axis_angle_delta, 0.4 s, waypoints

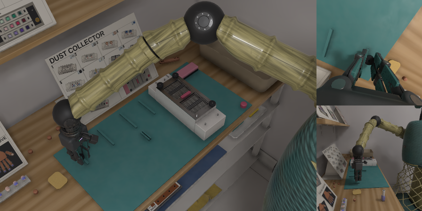R 753 301 66, 0 0 -100, -18 98 0, 21. Base. Camera 82 604 1124, 45 -47 -76, -73 -69 0

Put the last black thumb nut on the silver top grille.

position: -4.0 -8.3 2.2; rotation: -0.01 0.01 1.00 39.8; gripper: 0.0
base: 0.0 0.0 0.0
